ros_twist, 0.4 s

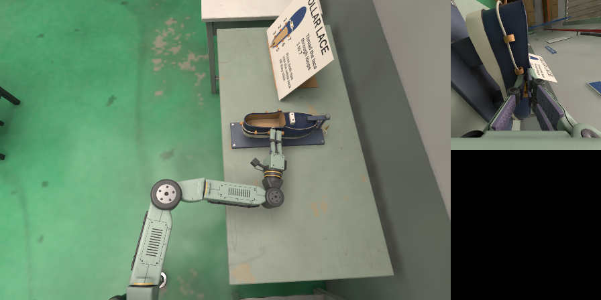R 963 99 123, 81 58 0, 14 -19 97, 5. Base. Camera 532 -35 1024, 27 24 -93, 67 -74 0

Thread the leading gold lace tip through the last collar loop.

twist: {linear: {x: 0.002, y: -0.003, z: 0.000}, angular: {x: 0.00, y: 0.01, z: -0.01}}
gripper: {position: 0.000}
cmd_vel: {linear: {x: 0.000, y: 0.000}, angular: {z: 0.000}}
